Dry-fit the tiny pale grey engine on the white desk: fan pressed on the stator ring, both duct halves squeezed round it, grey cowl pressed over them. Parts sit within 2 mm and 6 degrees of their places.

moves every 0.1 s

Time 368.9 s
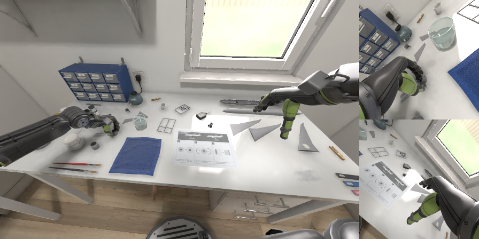C543 R569563315500600499486501599096t515488623i521606624m504606625r487607622l472604602e630551257 L412620356500600500489500401025t515474625i524434625m506434625r490460566l479461559e375563264

Lt500494500i500505500m500505500
Lt500497500m500505500
Lt500496499i500502500m500501500
Lt500492498i499503499m500502499r500500498l500500499
L500500499r500500497l500500497
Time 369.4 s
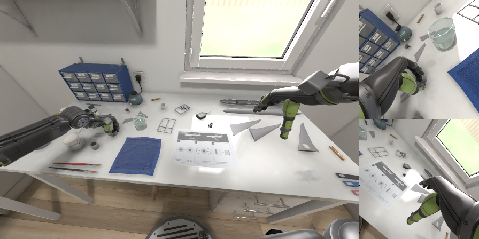C543 R569563315500600499486501599096t515488623i521606624m504606625r487607622l472604602e630551257 L412620356500600500489500401020t515472625i524437626m507437626r490460566l479460559e375563264

Lm500503498r500500497
Lr500500497l500500498
Lr500500497l500499498
Lt501494498r500499498
Lr500499498
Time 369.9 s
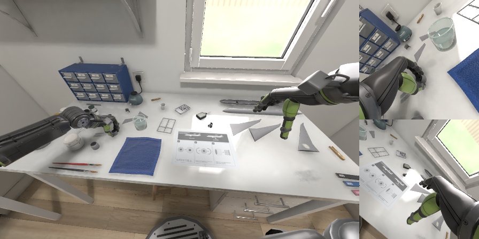C543 R569563315500600499486501599096t515488623i521606624m504606625r487607622l472604602e630551257 L412620356500600500489500401020t515471625i524436626m507437625r490460561l478460555e375563264

hold
hold
Lt501491499i499504499
Lt502484496i499508498m499507498r500499499l500500499
Lt503477493i498512496m499510496r500499498l500500498
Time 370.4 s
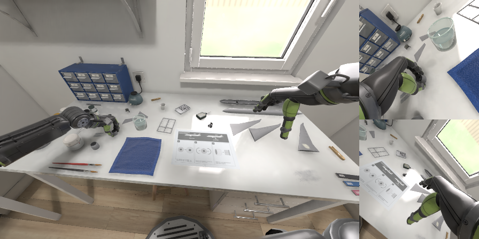C543 R569563315500600499486501599096t515488623i521606624m504606625r487607622l472604602e630551257 L412620356500600500489500401019t515471625i524437626m506437625r490459560l478459554e375563264

Lt503477492m499511495r500499498l500499498
Lt503476492i498513496m500512495r500499498l500499498
Lr500499498
Ll500500499
hold
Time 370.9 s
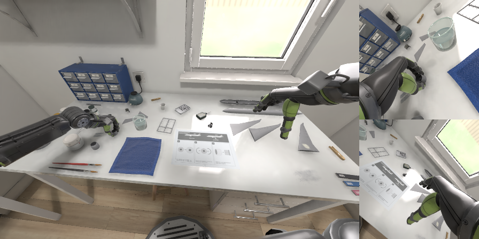C543 R569563315500600499486501599096t515488623i521606624m504606625r487607622l472604602e630551257 L412620356500600500489500401018t515470625i524437626m507437625r490457557l478458552e375563264

Lt503473490i498514495m499514494
Lt504468487i497516494m499516493
Lt504468486i497517493m499517492r499499499
hold
hold
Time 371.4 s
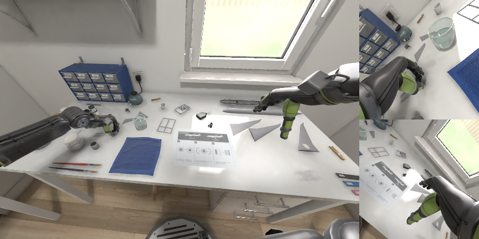C543 R569563315500600499486501599096t515488623i521606624m504606625r487607622l472604602e630551257 L412620356500600500489500401017t515469624i525438625m507437626r490457556l478458551e375563264

hold
Lt505466485i496517493m498518491l501500499
hold
Li496518493
Lt503474490i497514495m501514494
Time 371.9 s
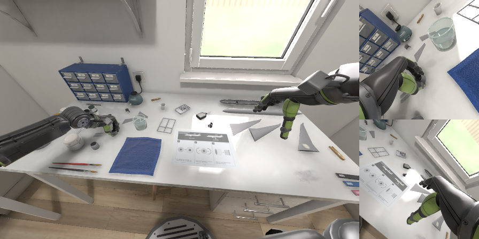C543 R569563315500600499486501599096t515488623i521606624m504606625r487607622l472604602e630551257 L412620356500600500489500401016t515469624i524438625m504438625r490457556l478458551e375563264

Lt501491498i499505499m501504499
Lt500501500i500499500m501499500
Lt500503500i500497500m500496500
Lt500504500i500495500m500495500
Lt500507500i500493500m501492500r500502503l500501503
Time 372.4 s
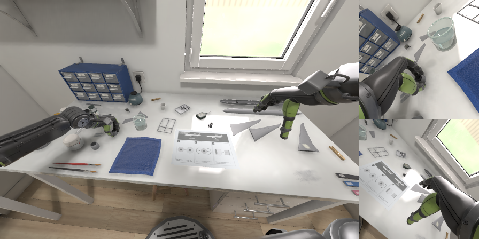C543 R569563315500600499486501599096t515488623i521606624m504606625r487607622l472604602e630551257 L412620356500600500489500401023t515473624i524434626m504434626r490457556l478459551e375563264

Lt500505500i500493500m501495500r500501503
Li499494500m501498500r500502506l501502506
Lm501500500r500501503l500500504
Lt500499500r500500502l500500502
Lr500500502l500500502
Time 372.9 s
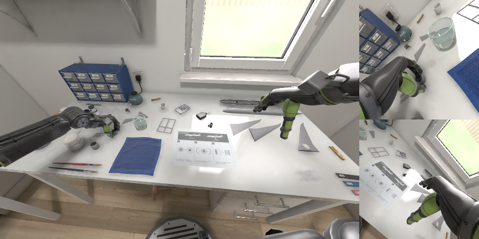C543 R569563315500600499486501599096t515488623i521606624m504606625r487607622l472604602e630551257 L412620356500600500489500401034t515477624i523427626m506429626r490459562l478460557e375563264

Li500500499
Li500501499r500500502
Lt500495500i500504500m500506500r500501503l501501502
hold
Lt500495500m500506500
Lt500495500i500504500m500506500
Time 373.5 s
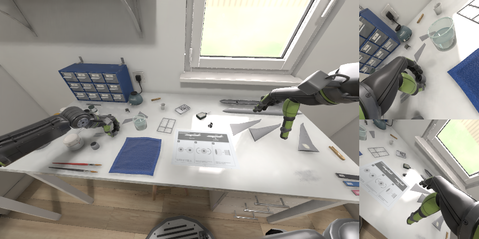C543 R569563315500600499486501599096t515488623i521606624m504606625r487607622l472604602e630551257 L412620356500600500489500401024t515472625i523431625m506435626r490460566l479461560e375563264

Li500504500m500506500
Lt500501499i500504500m500500499
Lt500501499i500504500m500500499
Li500504500
Li500505500
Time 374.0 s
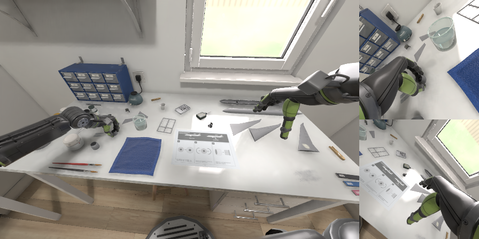C543 R569563315500600499486501599096t515488623i521606624m504606625r487607622l472604602e630551257 L412620356500600500489500401022t515473624i523437625m506436626r490460566l479461560e375563264

Li501500500
Lt501494499i500501499m500503499r500500499l500499499
Lr500500497l501500497
Li499502499l501500497
Lr500500497l501500497
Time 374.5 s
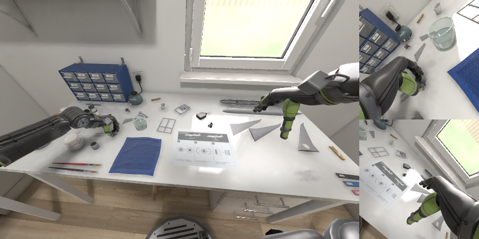C543 R569563315500600499486501599096t515488623i521606624m504606625r487607622l472604602e630551257 L412620356500600500489500401020t515472624i523437625m506437625r490460563l479461557e375563264

Lr500499497
Lt500496499i500502500l500499498
Lr500499498
Ll500499499
hold
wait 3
